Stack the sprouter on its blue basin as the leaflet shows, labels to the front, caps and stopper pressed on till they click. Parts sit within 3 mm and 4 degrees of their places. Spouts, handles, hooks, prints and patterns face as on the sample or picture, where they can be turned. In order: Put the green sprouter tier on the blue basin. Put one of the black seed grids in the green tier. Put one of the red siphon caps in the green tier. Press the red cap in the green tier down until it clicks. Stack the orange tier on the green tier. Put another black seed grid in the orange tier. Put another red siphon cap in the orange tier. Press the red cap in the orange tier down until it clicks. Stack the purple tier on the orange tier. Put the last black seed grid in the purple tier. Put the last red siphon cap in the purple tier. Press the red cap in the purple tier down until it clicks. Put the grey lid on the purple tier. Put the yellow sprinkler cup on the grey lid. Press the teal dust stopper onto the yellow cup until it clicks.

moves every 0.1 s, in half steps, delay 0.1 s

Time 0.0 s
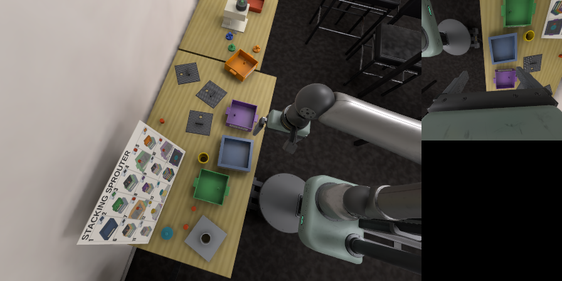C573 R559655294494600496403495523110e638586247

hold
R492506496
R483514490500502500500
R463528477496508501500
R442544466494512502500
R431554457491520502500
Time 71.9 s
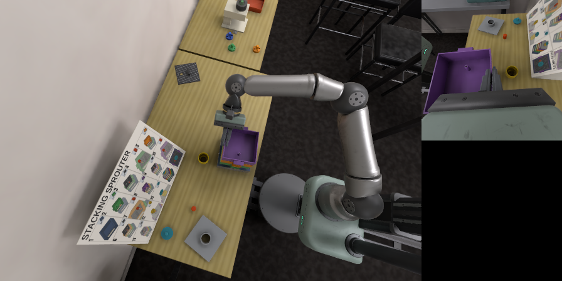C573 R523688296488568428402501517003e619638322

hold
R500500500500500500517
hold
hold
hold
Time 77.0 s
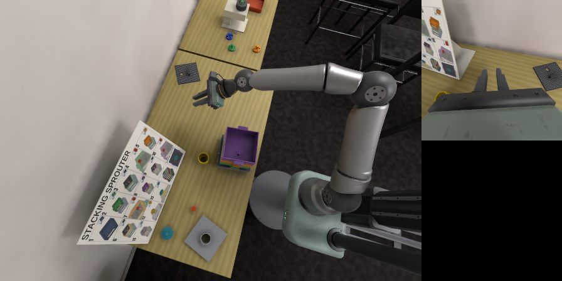C573 R491685344421561499499500600022e618616317

R490514550501538502500e460480472
R489516553500538503500e453482470
R492516556501536502500
R491518559501536502500
R491518562501538502500
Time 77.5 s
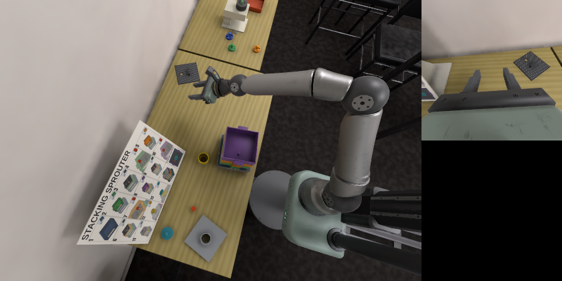C573 R489689359424560527534501594052e606611309

R490520564501538502500
R490522567503536500500
R490526574503536500500
R488530581503538500500
R485536588503538500500
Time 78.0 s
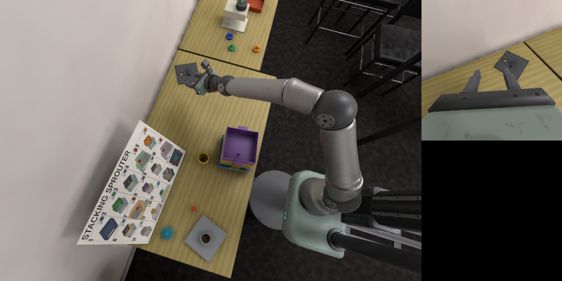C573 R486696378437558552564500577052e585613300

R484540593501534502500
R484546596501530502500
R483552592503524500500e402618488
R480556577503516500500e423622500
R484554562503508500500e453608514
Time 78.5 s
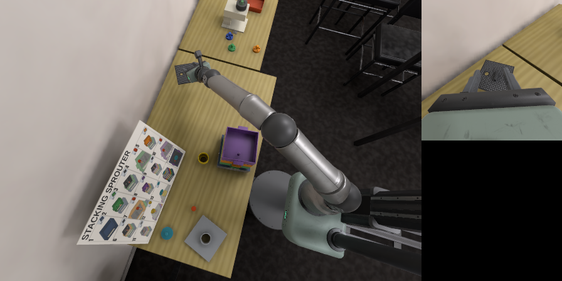C573 R482707404453556568583501556052e558636294

R491546539502504499500e476576515
R496534515
R499518506
hold
hold
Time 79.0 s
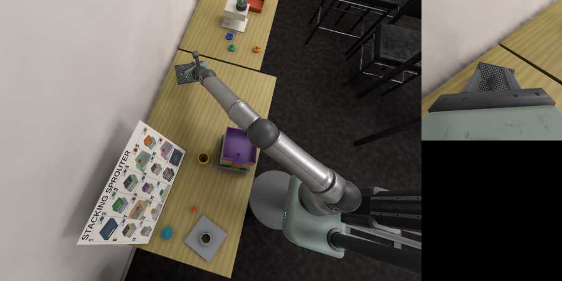C573 R480716411456556570584500554052e551653297

hold
hold
R500508500
R502518499
R502530499
R502536499500502500500
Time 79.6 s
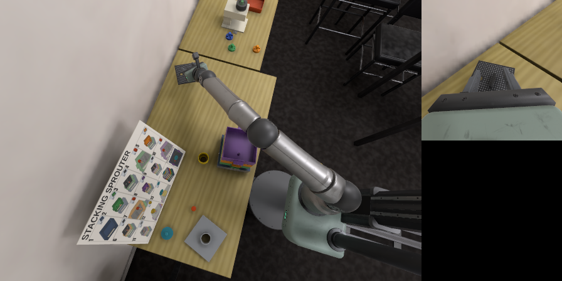C573 R480719411456556570584500554052e551654297

R500536500
R499528498
R500516500
R500508500
hold
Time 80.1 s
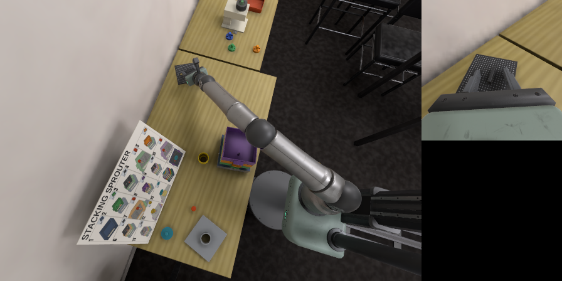C573 R480726411456556570585500553052e551658299

hold
R500500500500500500460
R500500500500500500460
R500500500500500500466
hold
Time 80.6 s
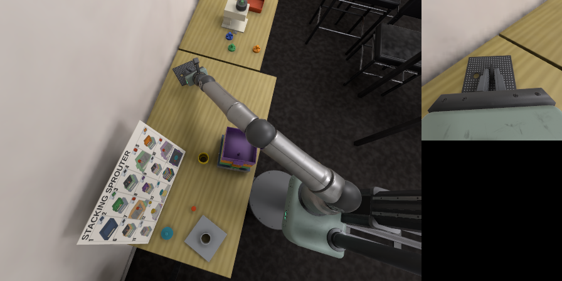C573 R480726411456556571585500553007e551658299

hold
hold
R500492500
R500482500
R500468500
R500462500
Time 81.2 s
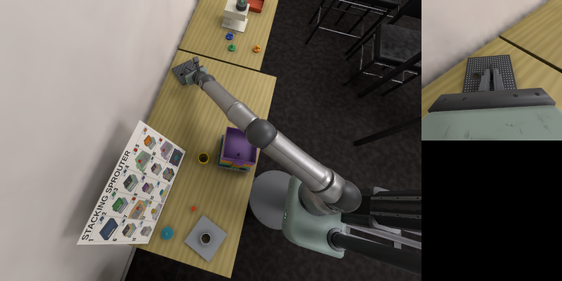C573 R480723411456556570585500553007e551657298

R500470500
R500484500
hold
hold
hold
B496500500
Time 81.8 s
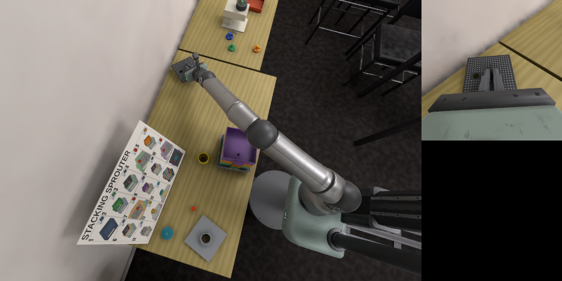C573 R480718411456556570585500553007e551655297

B487500500
B474500500
B461500500
B450500500
B444500500
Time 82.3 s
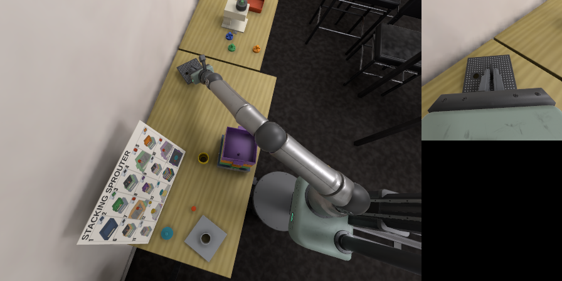C573 R490718408456556570585500553007e560655294

B441500500
B440500501
B444500501
B451500500
B460500500
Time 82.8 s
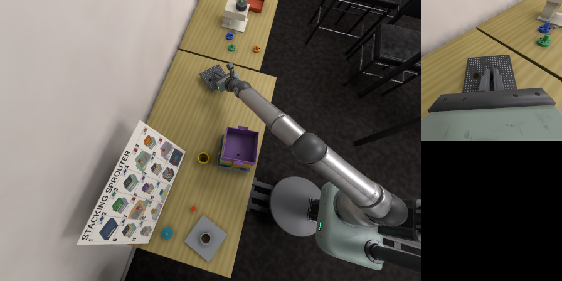C573 R521718398456556570585500553007e591655284

B472500500
B485500500
hold
hold
hold
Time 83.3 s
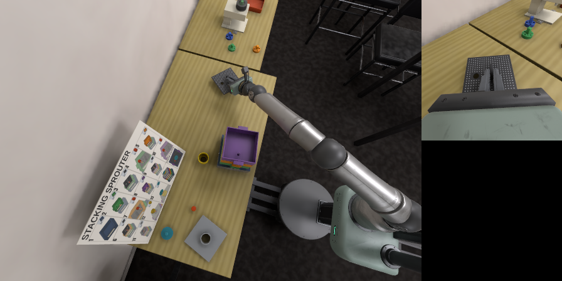C573 R534718394456556570585500553007e604655280

hold
hold
hold
R500488500
R500476500
R500456500
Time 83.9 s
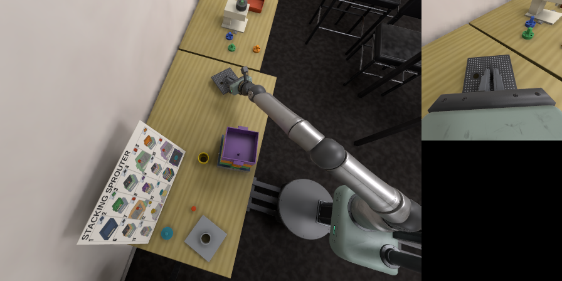C573 R533717394456556570585500553007e604654280

R500438497
R501418487500494500500
R501412474500488500500
R502416456500480500500
R501426434500472500500
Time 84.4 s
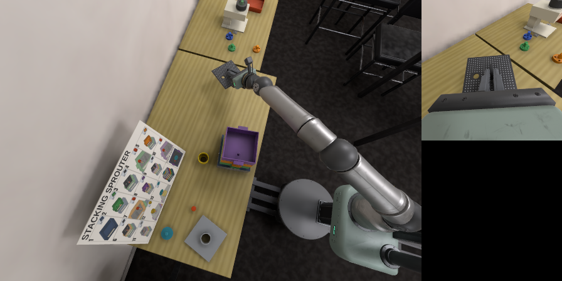C573 R534699392453556568582500557007e607643277

R502436422500466500500
R500446413499464498500
R503454406497464500500
R504458400498464501500
R505462399500466500500
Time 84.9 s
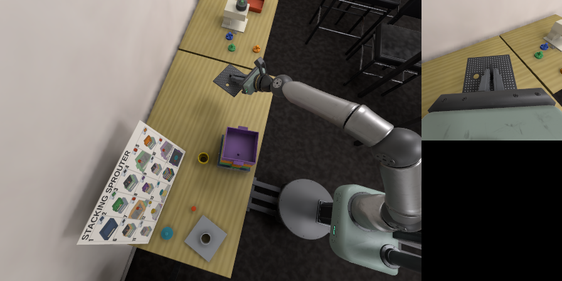C573 R534682369435556551562499579007e628616276

R504468398500468500500
R506474396498470501500
R509478397497472500500
R507482395499476498500
R507486395499478498500
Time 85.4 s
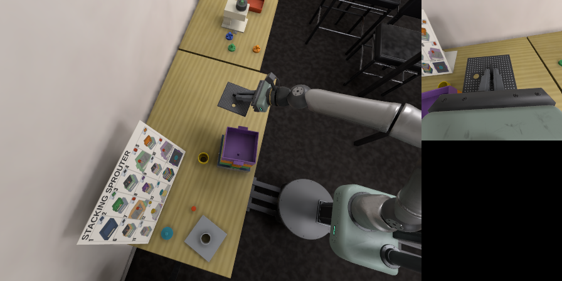C573 R536673341422555530536499593007e646602272

R509490397498482501500
R511494397498484501500
R511502397499488498500
R508508400499490498500
R506522416e519490489
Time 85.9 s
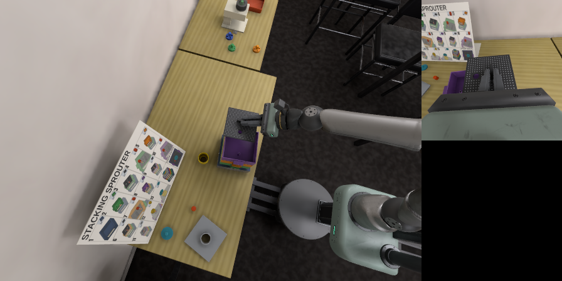C573 R538671312419556517520500598007e655595262

R508532440500496500500
R504530468
R499520486
R500514497
R501506502
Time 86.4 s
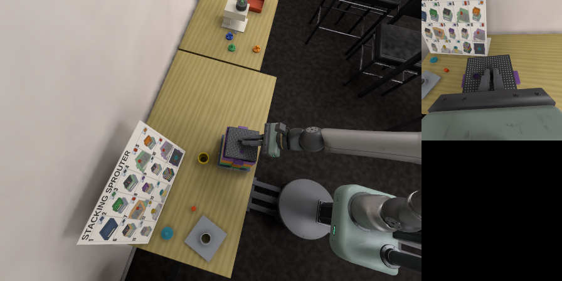C573 R539677298418556514517500599007e656593260

hold
hold
hold
hold
R498506501
R497516500
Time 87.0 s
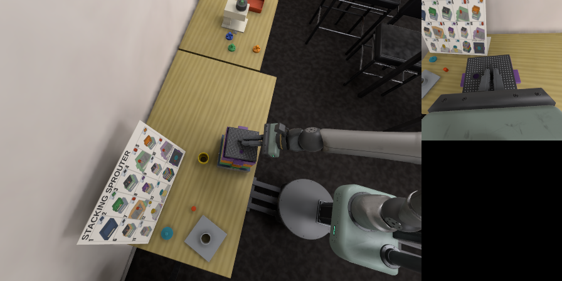C573 R540678298418556514517500599007e656593260

R497524500498502501500
R500528500
R500532500
R500532500
R500528500
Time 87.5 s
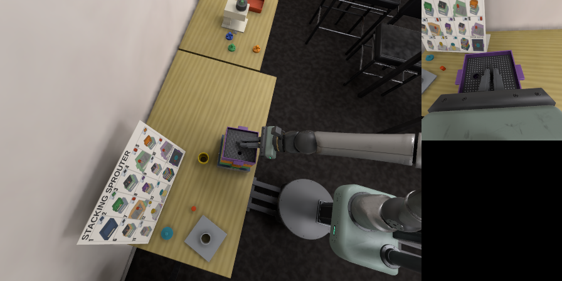C573 R539685298418556514517500598007e651595260

R500524500
R500516500
R500510500
R502506499
hold
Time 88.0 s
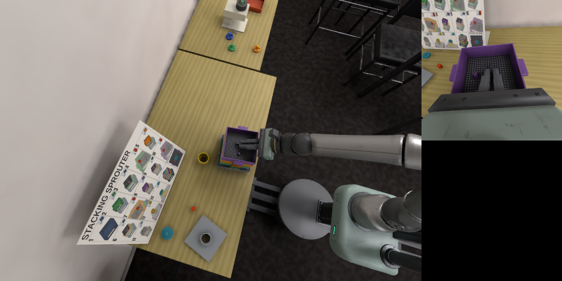C573 R539690298418556514517500598007e648597261

hold
hold
R500502500500500500515
hold
hold
hold
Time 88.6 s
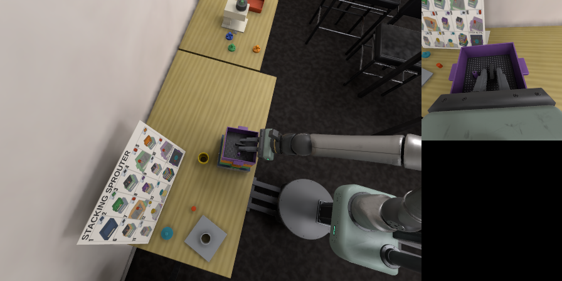C573 R539691298418556514517500598022e647597261

R500494500
R500486500
R500470500
R498450501
R488438491
R468440474499500498500
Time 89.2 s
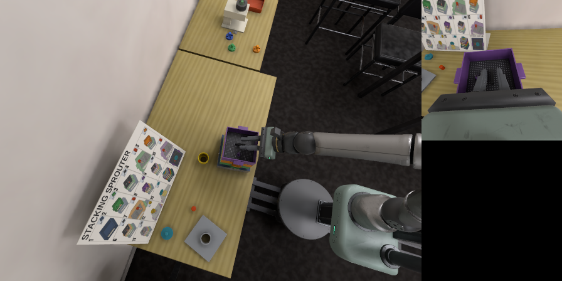C573 R539684298418556514517500598022e651595260

R448450456
R435462446
R429474433500500497500
R428484429
R432492428499502498518
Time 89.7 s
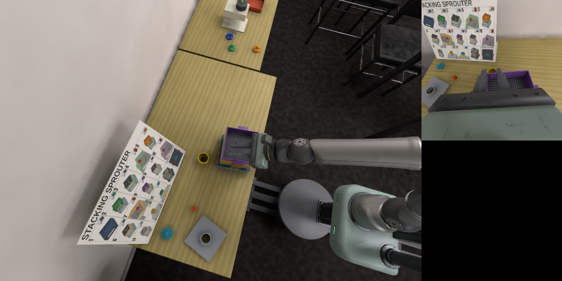C573 R525672285419557514517500598022e651596263

R432498418
R438504422
R442510421500500497500
R444518417
R448526419
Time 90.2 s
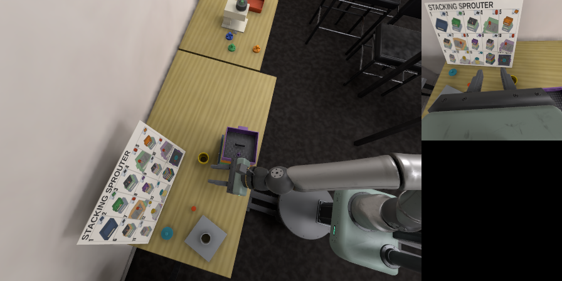C573 R507672263420559515518500598040e636601258

R452536418500502500500
R456544420499502498500
R462558428
R471572440
R480584455500500500500
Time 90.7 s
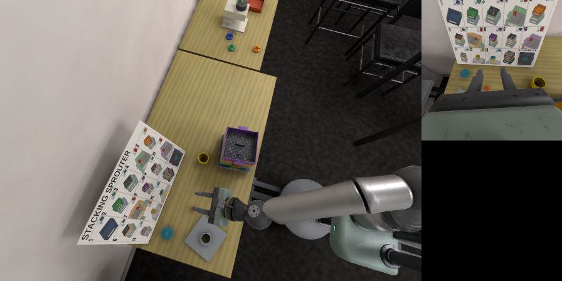C573 R494684242421560515519500598040e620610249

R488594474e455544493
R495594489e460546507
R498590497
R500572500
R501550502
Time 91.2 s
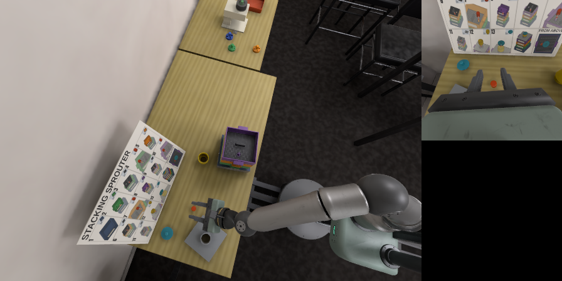C573 R491708235421560515519500598040e608622247

R501530502
R500514500
R500506500
hold
hold
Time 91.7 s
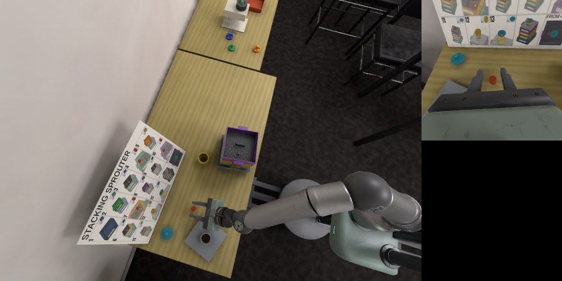C573 R491716235421560515519500598040e605626249

hold
R500508500
R500518500
R500528500
R502534499
R502536499
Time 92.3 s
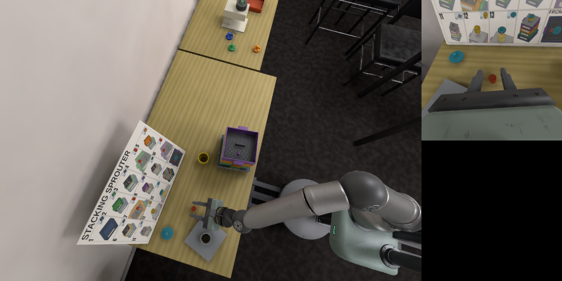C573 R491720235421560515519500598040e604629250

R500528500
R501518502
hold
R500502500
hold
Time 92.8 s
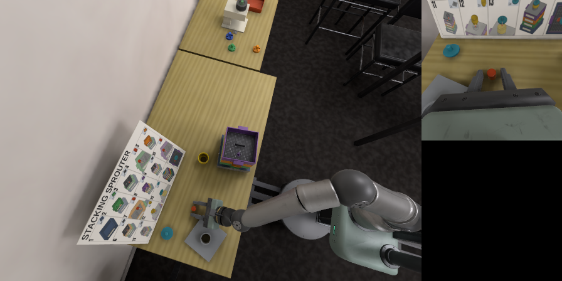C573 R491726235421560515519500598040e602633251

R500500500500500500460
R500500500
hold
hold
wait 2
R500486500
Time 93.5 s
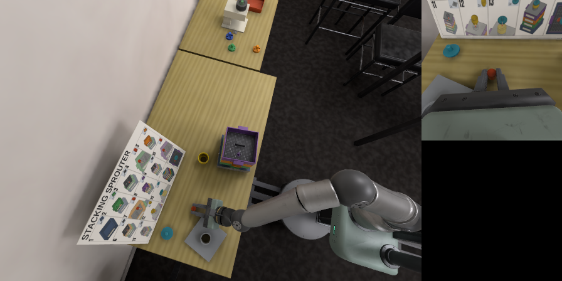C573 R491726235421560515519500598020e601633251

R500466500
R500438500
R500416500
R501402502
R505398506
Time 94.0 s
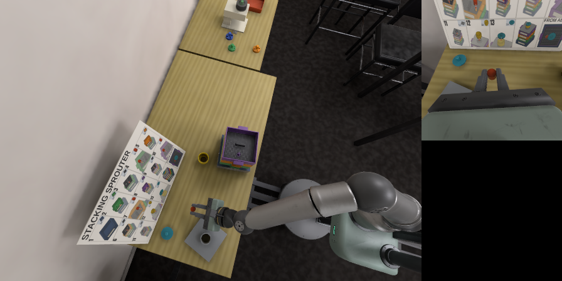C573 R491711235421560515519500598020e606625249

R511402522502498499500
R519408536500494500500
R530420550499494498500
R537432560499492498500
R544442567500492500500
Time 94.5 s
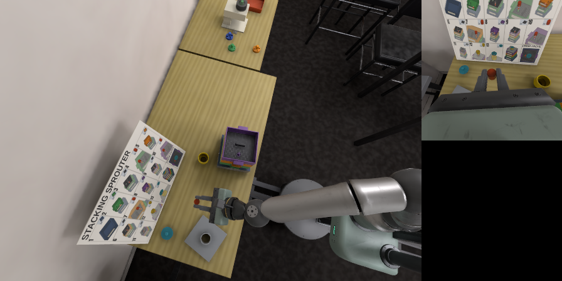C573 R496686244421560512515500599020e620610249

R550452575500492500500
R554460574500492500500
R558470576500492500500
R564478574500492500500
R568484576500492500500
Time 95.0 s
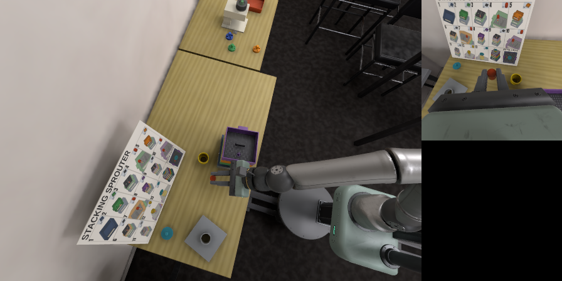C573 R511674265420560506508500600020e638602262

R571490572500494500500
R572498571500496500500
R574510567500496500500
R573522563
R551534542500498500500
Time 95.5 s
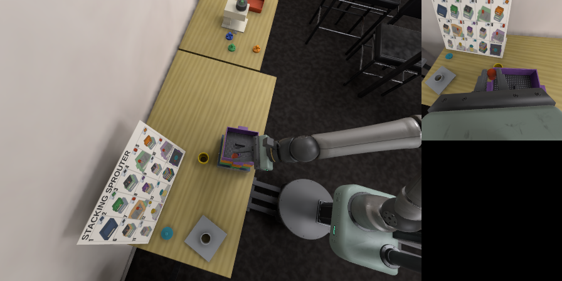C573 R532674284420560503503500600020e660602280

R524542519
R508538507
R501524502
R500512500
R500506500
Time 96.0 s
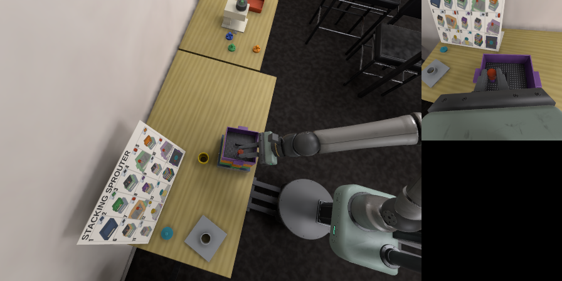C573 R537682288420560502503500600020e662602281

hold
hold
hold
R500506500
R501512502500500503500
R500518500
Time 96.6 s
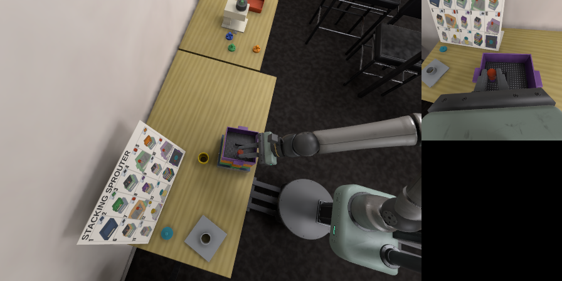C573 R537683288420560502503500600020e661602280

R500520500
R500520500
R501518502
R500512500
R500508500
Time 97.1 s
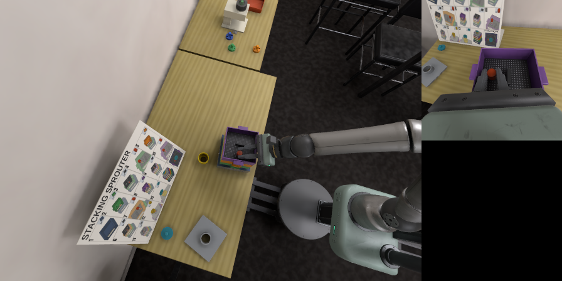C573 R537688288419559502503500600020e656600275

hold
R500502500
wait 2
R500502500500500500510
R500502500500500500505
R500500500
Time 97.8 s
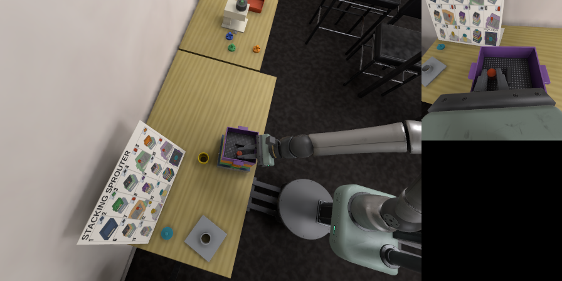C573 R537689288419559502503500600028e655600275

hold
R500492500
R498480501
R497474500
R498480501
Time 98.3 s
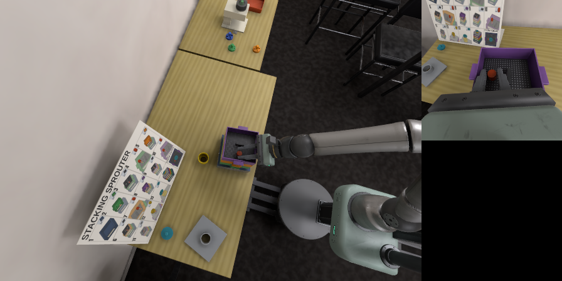C573 R537687288419559502503500600025e657600276

R498486501
hold
hold
hold
R500500500500500500483
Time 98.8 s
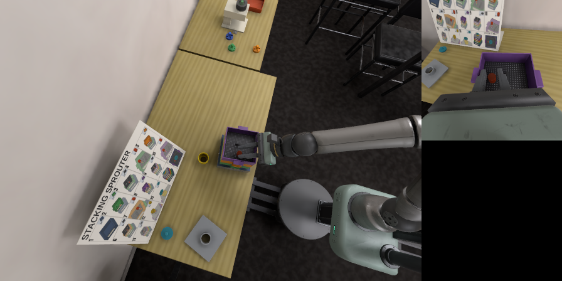C573 R536684288419559502503500600025e660601279

hold
hold
hold
R500504500
R500508500
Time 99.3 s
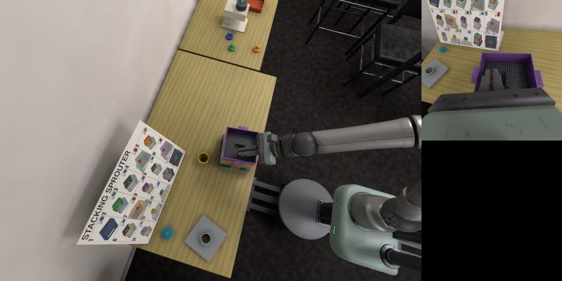C573 R536684288419559502503500600006e660601279

R502514499
R502520499
R502526499
R503532500
R504536502
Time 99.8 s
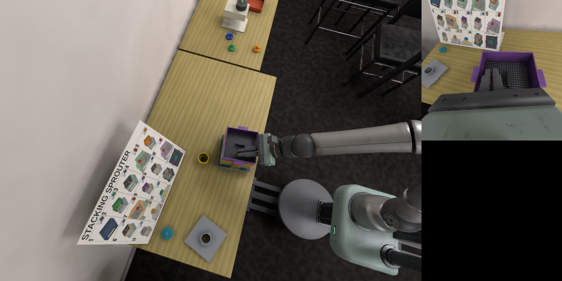C573 R536686288418557502502500600006e657599274

R504538502
R504540502
hold
R501540502
hold
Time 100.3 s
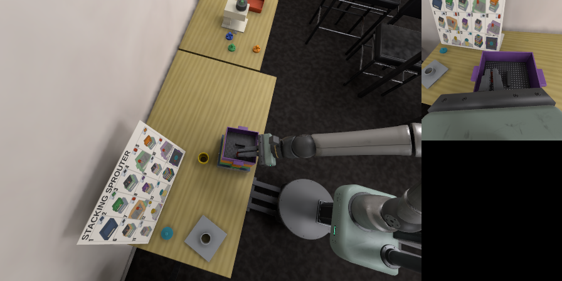C573 R537686288416555502502500600006e655599272

hold
R501526502
R498508501
R497482500
R495454489498498494500
R483444460500494497500
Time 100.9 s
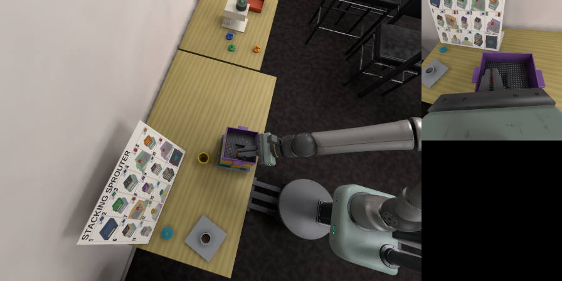C573 R536683287419559502503500600006e659600277

R471456430500490500500
R459478401500486500500
R462492401500484500500
R460502398500484500500e451496471
R460506398500484500540e445496466
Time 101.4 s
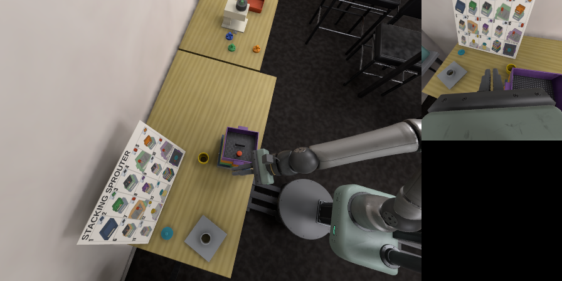C573 R527675265420559493491500600006e658603281

R461512400500486500540
R462518401500486500540
R461522400502484499528
R462528404500486497500
R462532404500486500500
